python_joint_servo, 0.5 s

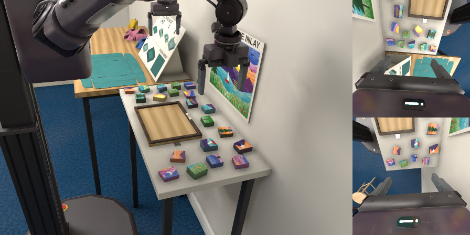R joints 139 48 -133 106 -78 28 49, 468 -275 1090, 0 0 -100, 100 0 0, 110. L joints 139 49 -133 106 -79 28 48, 469 287 1088, 0 0 -100, -100 0 0, 110. Torso joints 755. Base. Camera 103 -928 1445, 29 80 -53, 95 -32 4
right.servo_j([2.427, 0.840, -2.319, 1.855, -1.366, 0.494, 0.858])
right.gripper.move(0.110)
left.servo_j([2.423, 0.847, -2.317, 1.846, -1.376, 0.488, 0.845])
left.gripper.move(0.110)
torso.move(0.755)
base.move(0.000, 0.000, 0.000)

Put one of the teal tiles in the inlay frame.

right.servo_j([2.425, 0.836, -2.317, 1.854, -1.365, 0.495, 0.861])
left.servo_j([2.422, 0.848, -2.319, 1.844, -1.375, 0.487, 0.841])
base.move(0.002, 0.016, 0.010)
